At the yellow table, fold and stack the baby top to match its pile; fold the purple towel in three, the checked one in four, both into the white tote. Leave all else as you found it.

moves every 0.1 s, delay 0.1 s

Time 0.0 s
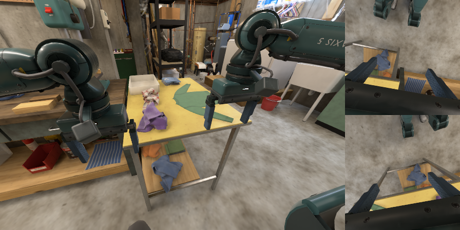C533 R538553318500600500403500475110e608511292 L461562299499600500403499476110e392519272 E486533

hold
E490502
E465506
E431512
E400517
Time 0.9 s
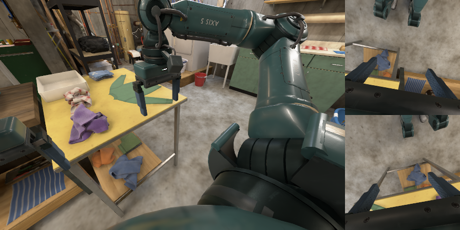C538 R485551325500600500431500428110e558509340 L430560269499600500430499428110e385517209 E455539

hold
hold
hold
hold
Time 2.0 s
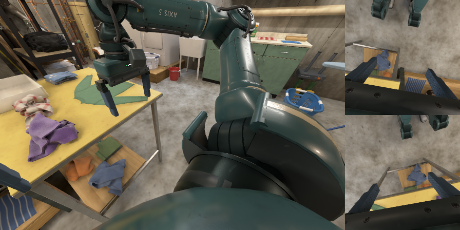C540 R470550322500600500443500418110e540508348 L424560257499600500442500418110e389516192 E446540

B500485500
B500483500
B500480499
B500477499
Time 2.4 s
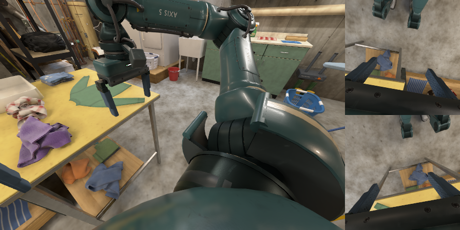C540 R470550322500600500443500418110e540508348 L424560257499600500442500418110e389516192 E446540

B500474500
B500472500
B500470500
B500467500
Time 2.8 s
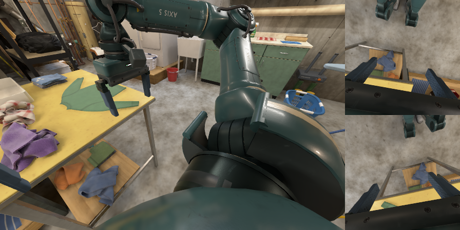C540 R470550322500600500443500418110e539508347 L424560257499600500442500418110e388516190 E446540

B500465499
B500465499
B500464500
B500462500
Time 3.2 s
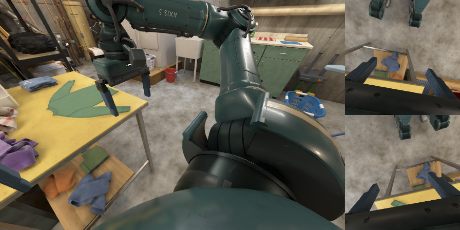C540 R470550322500600500443500418110e540508348 L424560257499600500442500418110e389516192 E446540

B500461499
B500461499
B500462500
B500462500
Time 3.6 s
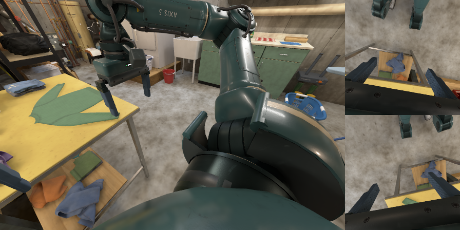C540 R470550322500600500443500418110e540508348 L424560257499600500442499418110e389516192 E446540

B500462499
B500462499
B500463500
B500466500
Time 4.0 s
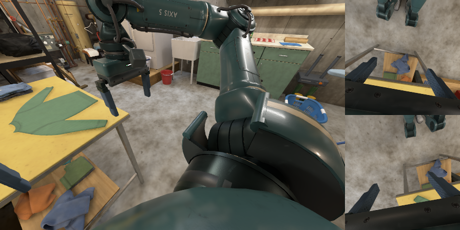C540 R470550322500600500443500418110e539508348 L424560257499600500442499418110e389516191 E446540

B500468500
B500469499
B500470499
B500473500
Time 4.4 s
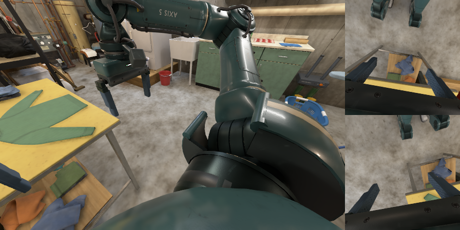C540 R470550322500600500443500418110e539508348 L424560257499600500442499418110e389516191 E446540

B500475500
B500479500
B500482500
B500484500
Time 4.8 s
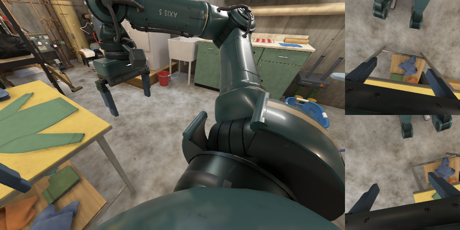C540 R470550322500600500443500418110e539508347 L424560257499600500442499418110e388516191 E446540

B500487499
B500491499
B500494500
hold
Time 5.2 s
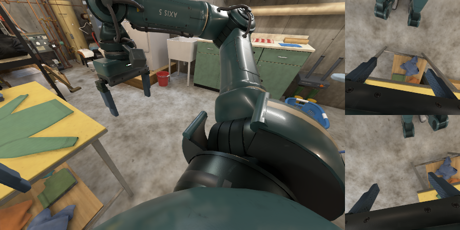C540 R470550322500600500443500418110e539508348 L424560257499600500442499418110e389516191 E446540

hold
B500499501
B501497503
B501495504
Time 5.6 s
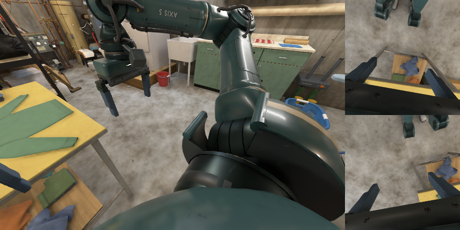C540 R470550322500600500443500418110e540508348 L424560257499600500442500418110e389516192 E446540

B502494504
B502493505
B502492507
B502490508
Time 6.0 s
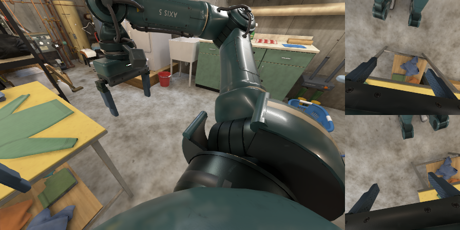C540 R470550322500600500443500418110e540508347 L424560257499600500442500418110e389516191 E446540

B503489509
B504488510
B504487511
B504485512
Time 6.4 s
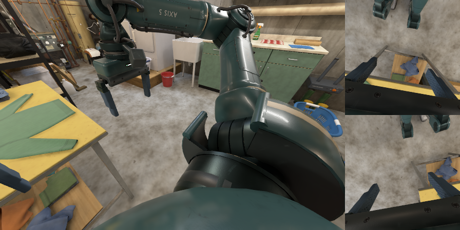C540 R470550322500600500443500418110e540508347 L424560257499600500442500418110e389516191 E446540

B504484513
B504483514
B505482514
B506481515
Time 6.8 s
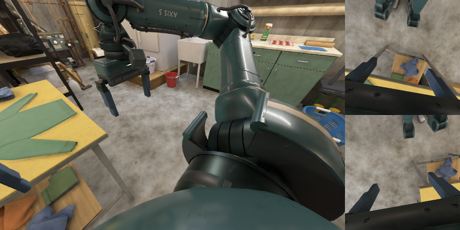C540 R470550322500600500443500418110e540508347 L424560257499600500442500418110e389516191 E446540

B506479517
B506478518
B506477519
B507476519
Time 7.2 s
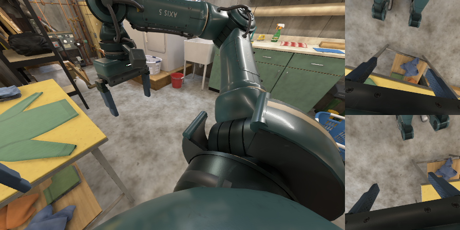C540 R470550322500600500443500418110e540508347 L424560257499600500442500418110e388516191 E446540

B507475520
B507474521
B507473522
B508472523
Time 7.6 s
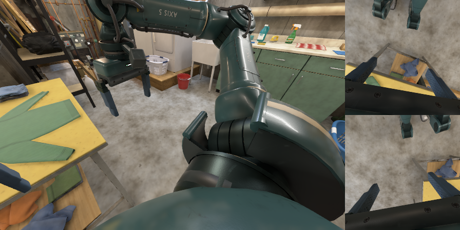C540 R470550322500600500443500418110e540508346 L424560257499600500442500418110e388516191 E446540

B509471524
B509470524
B509469525
B509468526
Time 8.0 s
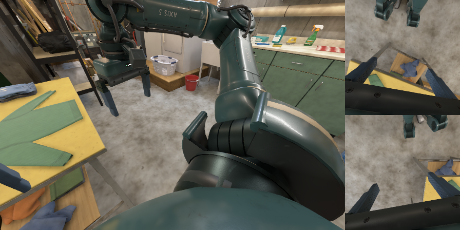C540 R470550322500600500443500418110e540508346 L424560257499600500442500418110e388516191 E446540

B509468527
B510467527
B510466528
B510465528
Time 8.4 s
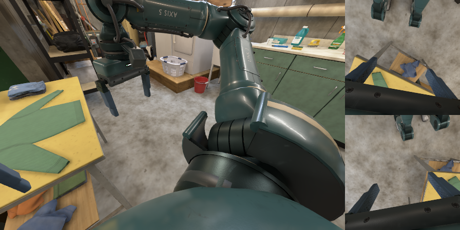C540 R470550322500600500443500418110e540508346 L424560257499600500442500418110e388516191 E446540

B510464528
B510464529
B511464530
B511463530
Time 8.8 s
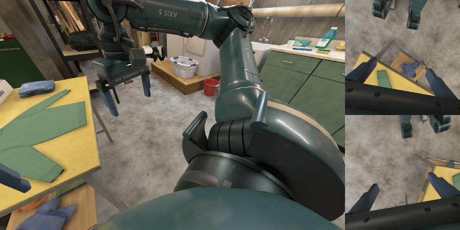C540 R470550322500600500443500418110e540508346 L424560257499600500442499418110e388516191 E446540

B511462530
B511462531
B511461532
B511462532
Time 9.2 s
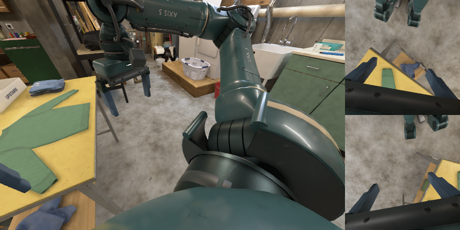C540 R470550322500600500443500418110e540508345 L424560257499600500442499418110e388516191 E446540

B512461532
B512460533
B512460533
B512459533
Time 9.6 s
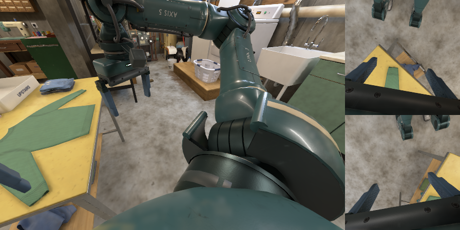C540 R470550322500600500443500418110e540508345 L424560257499600500442499418110e388516191 E446540

B512459533
B512460533
B512460533
B512460532
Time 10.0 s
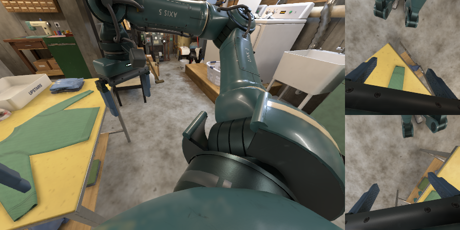C540 R470550322500600500443500418110e540508345 L424560257499600500442499418110e388516191 E446540

B512459533
B512459533
B512459533
B512459533
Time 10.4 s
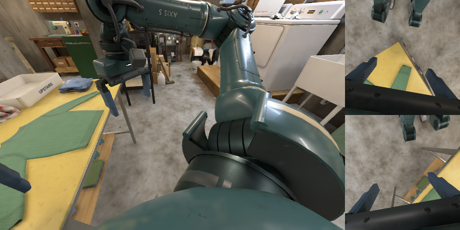C540 R470550322500600500443500418110e540508345 L424560257499600500442500418110e388516191 E446540

B511460533
B512460533
B512460533
B512460532
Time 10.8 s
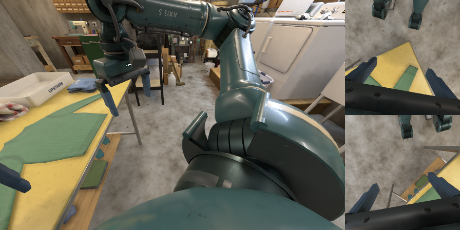C540 R470550322500600500443500418110e540508345 L424560257499600500442500418110e388516191 E446540

B511461531
B511461532
B511462532
B511462531
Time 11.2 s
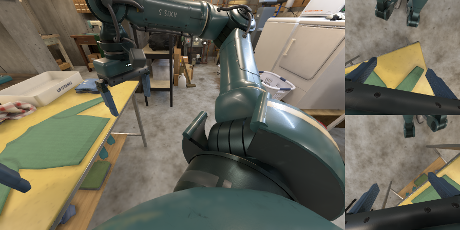C540 R470550322500600500443500418110e540508345 L424560257499600500442499418110e388516191 E446540

B511463530
B511463530
B511463530
B511464529
